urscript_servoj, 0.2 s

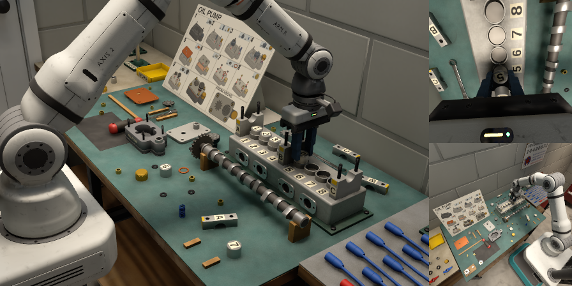R joints 9 39 92 -1 49 -99, 637 -98 101, 0 -1 -100, -100 0 0, 29. Torso joints 483. Base. Camera -135 -857 709, 50 72 -48, 83 -56 1
servoj([0.1652, 0.6822, 1.6064, -0.0116, 0.8527, -1.7301])
rq_move(189)
set_torso([0.483])
set_base([0.000, 0.000, 0.0000])

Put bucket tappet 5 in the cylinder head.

servoj([0.1651, 0.6928, 1.6098, -0.0118, 0.8383, -1.7301])
rq_move(209)
